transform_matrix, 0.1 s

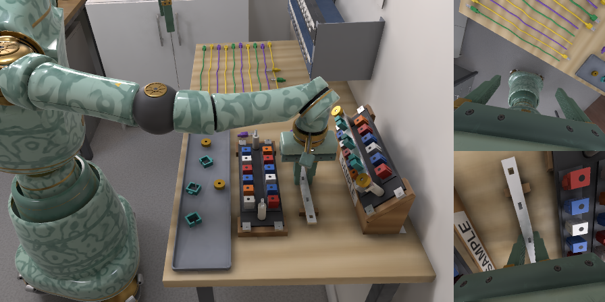R 658 -454 21, 0 0 -100, -96 27 0, 17. L 457 48 228, 0 0 -100, 0 -100 0, 110. Camera 360 -968 625, 18 72 -67, 96 -27 -4
right matrix: -0.271 -0.962 -0.004 0.658 -0.962 0.271 -0.004 -0.454 0.005 0.003 -1.000 0.021; gripper: 0.017
left matrix: 1.000 0.000 -0.001 0.457 0.000 -1.000 0.000 0.048 -0.001 0.000 -1.000 0.228; gripper: 0.110

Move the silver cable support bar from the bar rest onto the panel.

right matrix: -0.272 -0.962 -0.003 0.657 -0.962 0.272 -0.005 -0.454 0.005 0.002 -1.000 0.029; gripper: 0.000
left matrix: 1.000 0.001 0.000 0.457 0.001 -1.000 0.000 0.048 0.000 0.000 -1.000 0.228
